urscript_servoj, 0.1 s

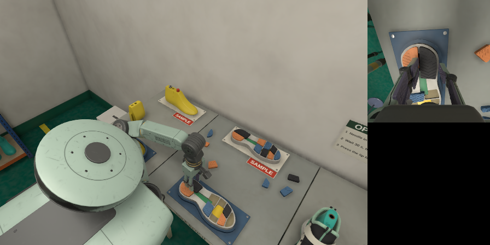R joints -68 109 48 137 46 101 11, 453 -43 63, 0 0 -100, 100 -5 0, 45. Torso joints 477. Base. Camera 56 -383 916, 52 50 -69, 67 -74 -3
servoj([-1.1790, 1.8979, 0.8345, 2.3941, 0.7967, 1.7687, 0.1999])
rq_move(160)
set_torso([0.477])
set_base([0.000, 0.000, 0.0000])

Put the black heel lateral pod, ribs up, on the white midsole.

servoj([-1.1781, 1.9000, 0.8320, 2.3909, 0.7939, 1.7706, 0.2003])
rq_move(208)
set_base([0.000, 0.000, 0.0001])
